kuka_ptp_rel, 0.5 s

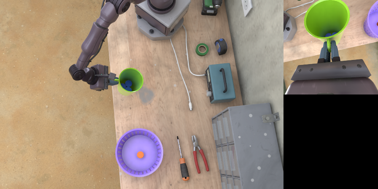R joints 5 48 6 76 27 86 41, 428 81 216, -43 52 -74, 77 64 0, 7. Camera 603 386 1447, -16 -14 -98, -63 78 -1

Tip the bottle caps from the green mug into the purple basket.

PTP_REL {A1 -11.96, A2 -0.42, A3 -4.45, A4 -13.60, A5 -8.07, A6 -5.47, A7 13.78}
GRIP(0.4)
